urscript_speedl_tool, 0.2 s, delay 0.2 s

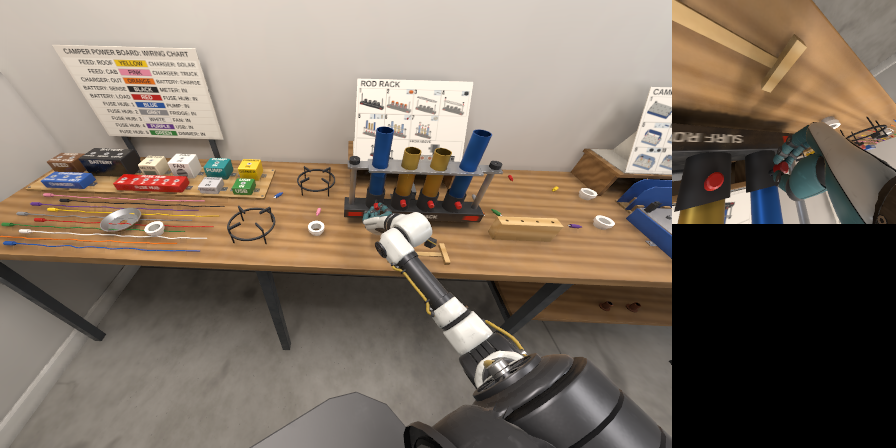R 144 536 627, -1 2 100, -57 82 -2, 8, tips 14 35 123, 24 56 125, 5 60 126, -10 40 57, -22 42 51. Base. Head -28 42. Camera 649, 1 70 72, 100 -2 0

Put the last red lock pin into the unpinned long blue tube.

speedl(in_tool([0.000, -0.003, 0.026, 0.00, 0.00, 0.00]), a=5)
rq_move(255)
set_thumb([0.000, 0.000, 0.000])
set_index([0.000, 0.000, 0.000])
set_middle([0.000, 0.000, 0.000])
set_ring([0.000, 0.000, 0.000])
set_little([0.000, 0.000, 0.000])
set_base([0.000, 0.000, 0.00])
set_head([0.00, 0.00])
